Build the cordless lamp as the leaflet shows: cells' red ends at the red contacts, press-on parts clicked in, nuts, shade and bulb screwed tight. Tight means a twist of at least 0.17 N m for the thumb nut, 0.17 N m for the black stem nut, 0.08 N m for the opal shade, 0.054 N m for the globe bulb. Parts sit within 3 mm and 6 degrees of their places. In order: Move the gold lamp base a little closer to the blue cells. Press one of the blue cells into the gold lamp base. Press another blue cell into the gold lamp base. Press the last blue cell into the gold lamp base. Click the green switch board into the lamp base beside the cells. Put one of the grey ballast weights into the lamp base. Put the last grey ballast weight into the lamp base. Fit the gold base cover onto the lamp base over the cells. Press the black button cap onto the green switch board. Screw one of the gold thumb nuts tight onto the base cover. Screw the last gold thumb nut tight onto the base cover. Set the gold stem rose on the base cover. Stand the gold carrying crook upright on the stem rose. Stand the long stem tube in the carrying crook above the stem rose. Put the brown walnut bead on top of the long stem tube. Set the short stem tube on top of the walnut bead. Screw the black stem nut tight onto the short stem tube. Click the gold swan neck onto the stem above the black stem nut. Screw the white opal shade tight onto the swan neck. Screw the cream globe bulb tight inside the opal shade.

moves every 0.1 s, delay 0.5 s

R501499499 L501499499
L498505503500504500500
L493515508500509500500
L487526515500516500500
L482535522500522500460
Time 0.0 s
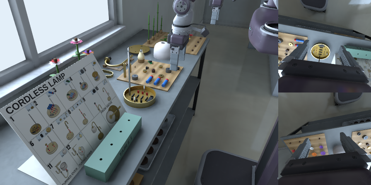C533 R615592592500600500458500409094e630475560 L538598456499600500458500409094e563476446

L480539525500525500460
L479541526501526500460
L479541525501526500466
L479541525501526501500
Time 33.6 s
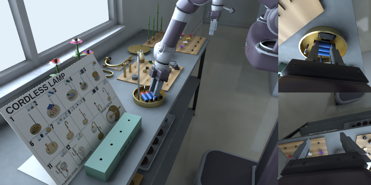C533 R615609592500600500458500409094e630492560 L517647477476597489538499408036e557530465

L501492499
L504477506499500498500
L510466515500500497500
L517471527502500496500
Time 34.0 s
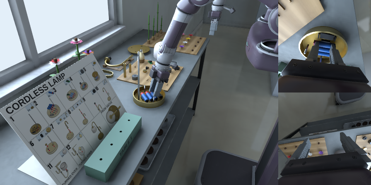C533 R615609592500600500458500409094e630492560 L517647477476596490539500408036e557531465

L521482536503501494500
L519490536502501494500
L516493530502501494500
L512495522
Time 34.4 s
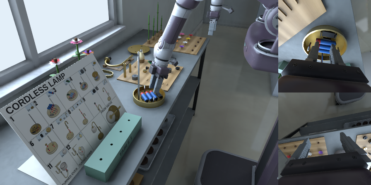C533 R614609592500600500458500409094e630492560 L517641480478597489538499408036e558526466

L509496513502500498500
L505498505501500498500
L502499501
hold
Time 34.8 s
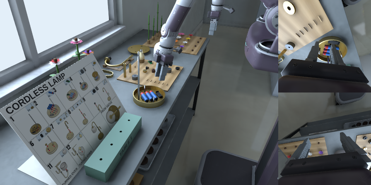C533 R615609592500600500458500409094e630491560 L525634494485599492537499407036e562519472

hold
B502498500
B510491500
L500499500 B520482500
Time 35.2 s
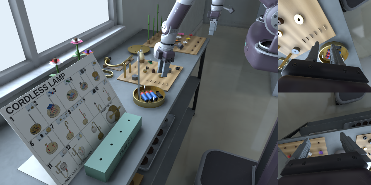C533 R615609592500600500458500409094e630491560 L528633499489599494537499407036e564518475

B530474500
B537468500
B543463501
B545461501
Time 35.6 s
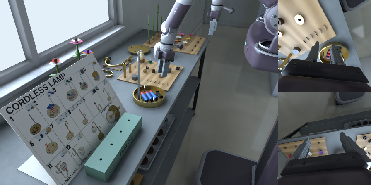C533 R614608593500600500458500409094e629492562 L528632501489599495537499407036e563519477

B544461500
B541463500
B536468500
B528475500
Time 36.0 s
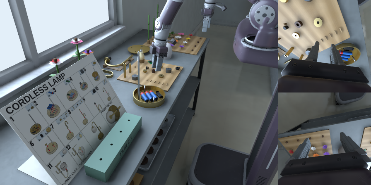C533 R607609610500600500458500409094e624492575 L520633517489599494537499407036e557519490

B519483500
B509492500
hold
hold
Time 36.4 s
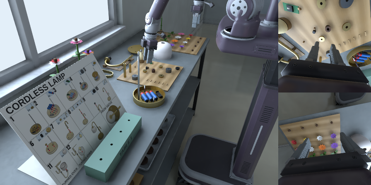C533 R595609636500600500458500409094e611491603 L509633543489599494537498407036e545518518

hold
hold
hold
hold
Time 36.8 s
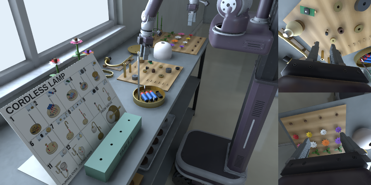C533 R592609642500600500458500409094e608491609 L506633549489599494537498407036e542518524

hold
hold
hold
L505502510501500499485
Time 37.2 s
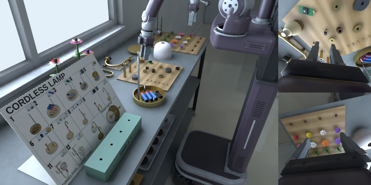C533 R593609641500600500458500409094e608491609 L506633549489599494537499407036e542519524

L511504522502501497500
L517507534502501495500
L520508542503501494500
L520511539504501494500
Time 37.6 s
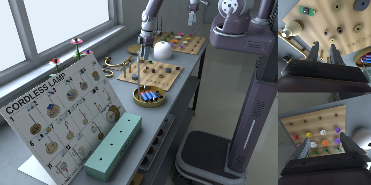C533 R593609641500600500458500409094e608491609 L506633549489599494537499407036e542519524

L517513532503501495500
L509514518502500497500
L503513506
L501508500
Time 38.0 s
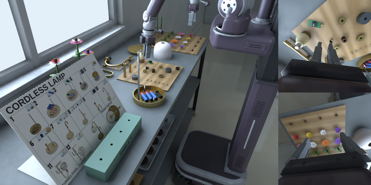C533 R592609642500600500458500409094e608491609 L512635560494600496536499407021e544522529

hold
hold
hold
L500508499
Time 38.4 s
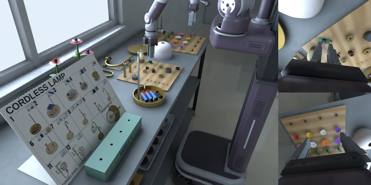C533 R592609642500600500458500409094e608491609 L517642572500600499535499406021e546533535

L500516499501499500500
L501517499
L501512499
L500506499
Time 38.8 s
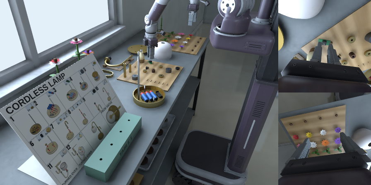C533 R593609641500600500458500409094e608491609 L518643572500600500535500406021e546534535

hold
hold
L501499499500500500486
hold
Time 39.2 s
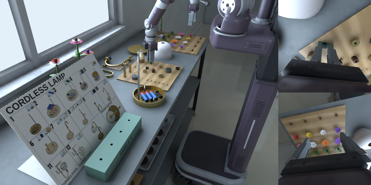C533 R592609642500600500458500409094e608491609 L518649573500600500536500407021e546540536

hold
hold
hold
hold
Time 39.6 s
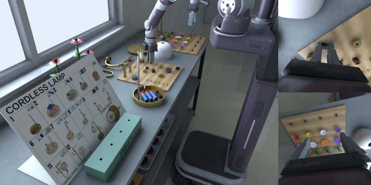C533 R592609641500600500458500409094e608491609 L517650573500600500536500407014e546540536

L500487497
L501477492
L503479474
L504486456
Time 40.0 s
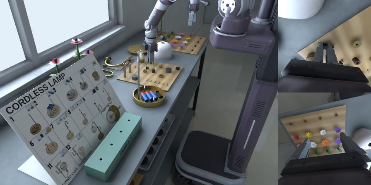C533 R592609642500600500458500409094e608491609 L518650573500600500536500407014e546540536

L504492447
L504495445
L505496444
L505496444
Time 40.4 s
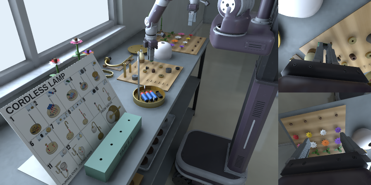C533 R592609642500600500458500409094e608491609 L518643568500600501536501407014e545531533

L505496444
L505497445499501500500
L505497445
L505496445
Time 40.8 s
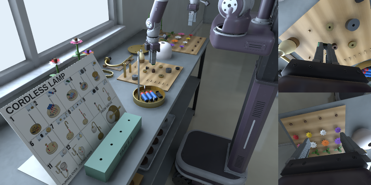C533 R592609641500600500458500409094e608491609 L519641545500600501536501407014e542520523

L505496444500500499500
L505497444
L504497445
Re500500501 L505498446e499497457
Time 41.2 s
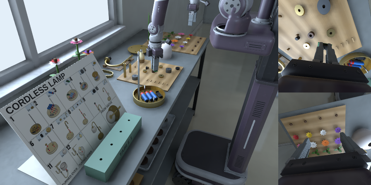C533 R592609641500600500458500409094e608492609 L521639521500600501535501406014e537515510

Re499500502 L506501451e501501461
Re499500502 L505504459e499504467
L503509475
L502513490
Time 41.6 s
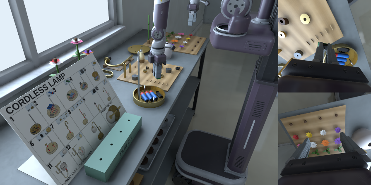C533 R592609641500600500458500409094e608492609 L522638500500600501535501406014e535512497

L501509498
L501503499
hold
hold
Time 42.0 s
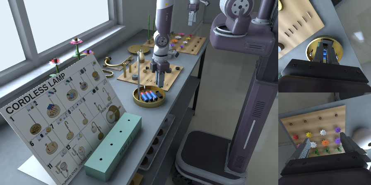C533 R593609641500600500458500409094e608491610 L524639480500600500536500407014e535513479

L499500498
L498502498501500501500
L499508499
L500513499
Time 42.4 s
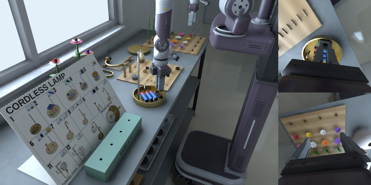C533 R592609641500600500458500409094e608491610 L524642480500600500535500406014e534516478

L501513499
L501511499
L501510500
L500509500
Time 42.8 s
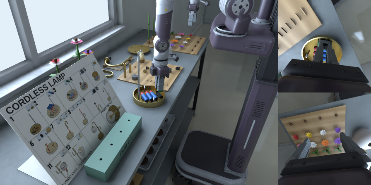C533 R592609641500600500458500409094e608491610 L523643479500600501535501406014e535516478

L501511500
L501513499
L500514499
hold
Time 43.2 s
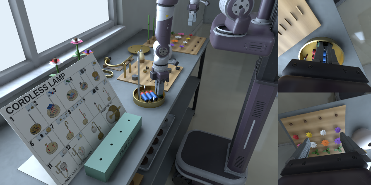C533 R592609641500600500458500409094e608491610 L523649479500600501535501406014e536522478

L498501499
hold
hold
R501499499 L499501499
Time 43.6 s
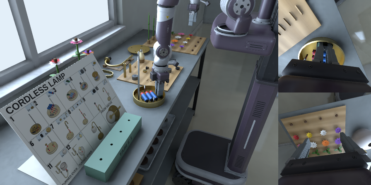C533 R593609642500600500458500409094e608491610 L523649479499600501535501406014e536524478

hold
hold
L499499499
L500497500
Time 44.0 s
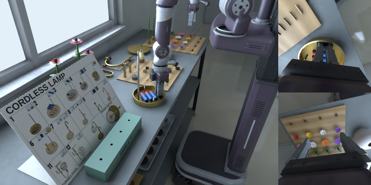C533 R592609641500600500458500409094e608491610 L523649479499600501535501406014e536523478

L500496500
hold
hold
L500500499
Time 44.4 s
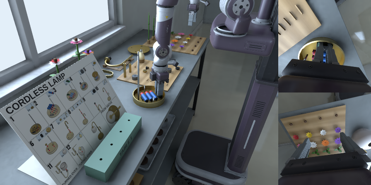C533 R592609641500600500458500409094e608491610 L523649479499600501535501406014e536523478

L500502499499500501510
L500501500500500500508
hold
L501501499500500500500
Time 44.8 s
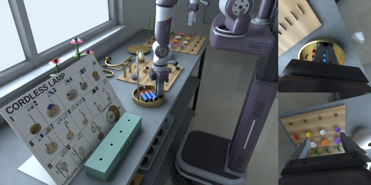C533 R592609641500600500458500409094e608491610 L523649479500600501535501407014e536523478

hold
hold
hold
R501499499 L501490500
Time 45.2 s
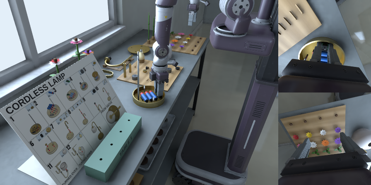C533 R592609641500600500458500409094e608491610 L523649479500600501535501406022e535523478

L499479502500501500500
L491475513500503500500
L483478526500505499526
L476486535500507499500e493492527
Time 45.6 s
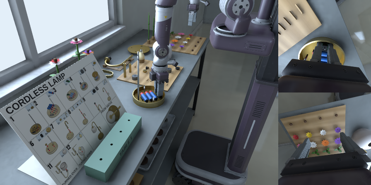C533 R592609641500600500458500409094e608491610 L523649479499600500535501406022e534523478

L472494539500507500500
L471498541500508500500
L472498541500508500500
L472496541501508500500
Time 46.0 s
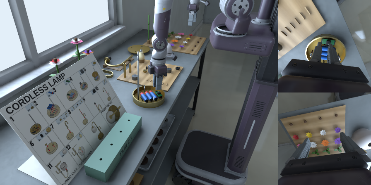C533 R593609641500600500458500409094e608491610 L520641483499600501532501405024e534516480

L472497540501508500500
L475501536501507500500
L480505528501505501500
L489510516501503501500
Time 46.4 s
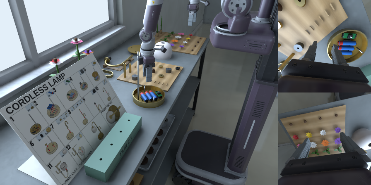C533 R592609641500600500458500409094e608491610 L506638503500600499520499402048e531516495

L497512505
L500507500
hold
hold
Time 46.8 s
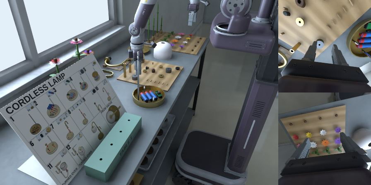C533 R592609641500600500458500409094e608491610 L496638518501600500511500401048e530521502

L501500499500500500500
L501501498
L500507497
L500513497
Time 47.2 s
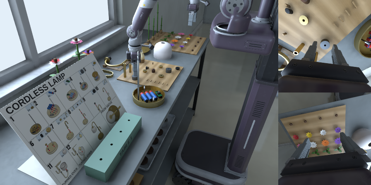C533 R592609641500600500458500409094e608491610 L494642520500600500509500400048e529526504

L500515498
L501512498
L501506499
L501501499
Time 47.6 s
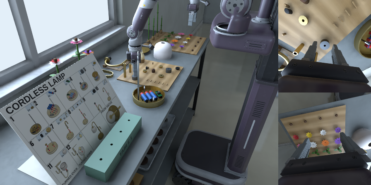C533 R592609641500600500458500409094e608491610 L494643520500600500509500400048e528527504

hold
L501499499500500500481
hold
L500500499
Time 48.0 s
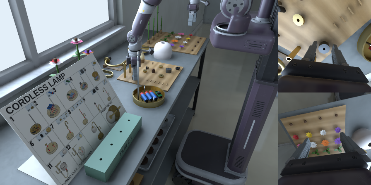C533 R592609641500600500458500409094e608491610 L494649520500600500509500400048e527531504

hold
hold
hold
L501489499
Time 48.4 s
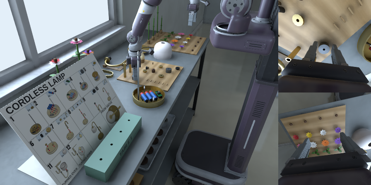C533 R592609641500600500458500409094e608491610 L494649520500600500509500400032e527532504

L505480498500498500500
L518478492500491500500
L533482484500482500500
L538487474500473500500
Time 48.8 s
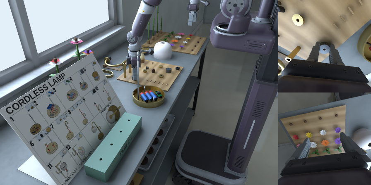C533 R592609641500600500458500409094e608491610 L494649520500600500509500400032e527532504

L535491466500467500500
L529492460499462499500
L523492456499459499500
L519492454500458500500
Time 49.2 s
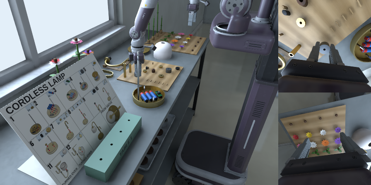C533 R592609641500600500458500409094e608491610 L499642517500600500519500402032e529525503

L517492453500458500500
L516491453499457499500
L513491453499457499500
L505492452499458500500
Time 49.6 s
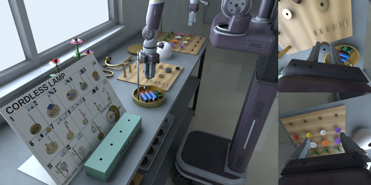C533 R593609641500600500458500409094e608491610 L513638502500600500565500424032e534515496

L495493453499461500500
L487498461500470500500
L482503472500479500500
L488508485499489500500
